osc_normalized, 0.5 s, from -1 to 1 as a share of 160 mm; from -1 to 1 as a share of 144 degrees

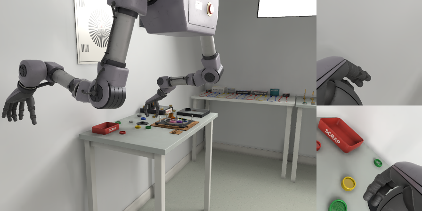R 431 -422 77, 1 0 -100, 97 26 0, 41, tips 15 19 125, 23 74 126, 5 75 125, -11 40 66, -27 38 59. L 511 318 190, 0 0 -100, -100 0 0, 96, tips 15 12 123, 26 -105 124, 5 -106 125, -16 -106 122, -40 -102 103. Base. Camera -478 850 434, 55 -81 -19, -83 -56 0

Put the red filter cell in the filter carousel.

[0.226, 0.763, -0.099, 0.000, 0.002, 0.043, 0.14, 0.000, 0.000, 0.000, 0.000, 0.000, 0.000, 0.000, 0.000, 0.000, 0.000, 0.000, 0.000, 0.000, 0.000, 0.000, 0.000, 0.000, 0.000, 0.000, 0.000, 0.000, -1.00, 0.000, 0.000, 0.000, 0.000, 0.000, 0.000, 0.000, 0.000, 0.000, 0.000, 0.000, 0.000, 0.000, 0.000, 0.000, 0.000, 0.000, 0.000]
